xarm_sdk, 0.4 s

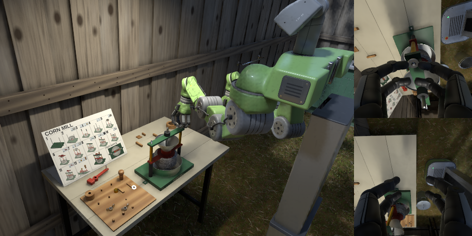R 458 -377 251, 0 14 -99, -100 -1 0, 53, tips 18 -35 146, 18 35 146, -18 35 146, -18 -35 146. L 590 -101 244, 4 21 -98, -97 24 1, 16, tips 18 16 131, 18 -16 130, -18 -11 129, -18 11 129. Base. Camera -178 856 932, 56 -69 -46, -75 -66 7
right.set_servo_cartesian([458.4, -377.4, 251.2, -179.9, 8.1, -89.2])
right.set_gripper_position(358)
right.move_thumb(18.4, -34.6, 146.5)
right.move_index(18.4, 34.6, 146.3)
right.move_middle(-18.4, 34.7, 146.1)
right.move_ring(-18.4, -34.9, 146.1)
left.set_servo_cartesian([589.9, -101.1, 244.3, 179.5, 12.2, -104.3])
left.set_gripper_position(108)
left.move_thumb(18.2, 16.4, 131.4)
left.move_index(18.4, -15.7, 130.3)
left.move_middle(-18.4, -10.9, 128.8)
left.move_ring(-18.4, 11.1, 128.8)
base.move(0.0, 0.0, 0.0)

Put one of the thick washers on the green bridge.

right.set_servo_cartesian([458.1, -377.4, 251.4, -179.9, 8.1, -89.2])
right.set_gripper_position(363)
right.move_thumb(18.4, -35.2, 146.5)
right.move_index(18.4, 35.2, 146.3)
right.move_middle(-18.4, 35.0, 146.1)
right.move_ring(-18.4, -35.2, 146.2)
left.set_servo_cartesian([589.8, -100.8, 238.1, 179.5, 12.2, -104.3])
left.set_gripper_position(8)
left.move_thumb(18.2, 13.2, 129.5)
left.move_index(16.4, -11.9, 128.5)
left.move_middle(-18.4, -12.0, 128.8)
left.move_ring(-18.4, 12.2, 128.9)
base.move(-0.1, 0.0, 0.0)
